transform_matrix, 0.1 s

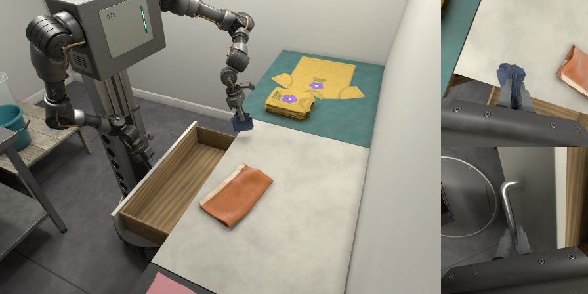R 162 -75 713, 44 7 -90, 89 14 44, 12. L 469 268 930, 37 0 -93, 27 -96 11, 13. Base. Camera 1054 -724 1772, -44 60 -67, 82 56 -3
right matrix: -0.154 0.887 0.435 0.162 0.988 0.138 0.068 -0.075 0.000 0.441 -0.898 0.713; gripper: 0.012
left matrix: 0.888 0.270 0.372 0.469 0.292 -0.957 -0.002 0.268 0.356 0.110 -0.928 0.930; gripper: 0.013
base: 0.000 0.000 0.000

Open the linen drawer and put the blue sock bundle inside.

right matrix: -0.149 0.896 0.419 0.156 0.989 0.134 0.065 -0.077 0.002 0.424 -0.906 0.712; gripper: 0.000
left matrix: 0.890 0.277 0.362 0.459 0.294 -0.956 0.008 0.265 0.348 0.099 -0.932 0.925; gripper: 0.008
